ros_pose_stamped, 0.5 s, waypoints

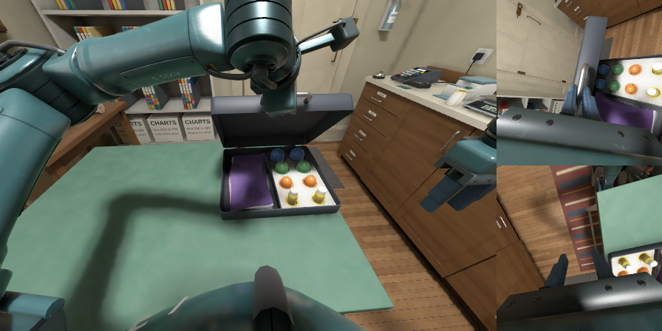R 335 -326 168, -1 1 -100, -16 99 1, 44. L 485 -40 301, 80 -28 -53, -57 -10 -81, 12. Base. Head 6 40. Camera 114 8 416, 76 8 -65, 10 -100 0
right_pose: {position: {x: 0.3352, y: -0.3264, z: 0.1680}, orientation: {x: 0.082, y: -0.997, z: -0.004, w: 0.003}}
right_gripper: {position: 0.0442}
left_pose: {position: {x: 0.4850, y: -0.0402, z: 0.3008}, orientation: {x: -0.604, y: 0.633, z: -0.432, w: 0.221}}
left_gripper: {position: 0.0119}
base: {forward: 0.0000, left: 0.0000, turn_left: 0.000}
head: {pan: 0.098, tilt: 0.701}

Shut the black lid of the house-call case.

right_pose: {position: {x: 0.3348, y: -0.3260, z: 0.1684}, orientation: {x: 0.082, y: -0.997, z: -0.004, w: 0.003}}
left_pose: {position: {x: 0.4420, y: -0.0470, z: 0.2621}, orientation: {x: -0.611, y: 0.634, z: -0.427, w: 0.205}}
left_gripper: {position: 0.0094}
base: {forward: 0.0000, left: 0.0002, turn_left: 0.000}
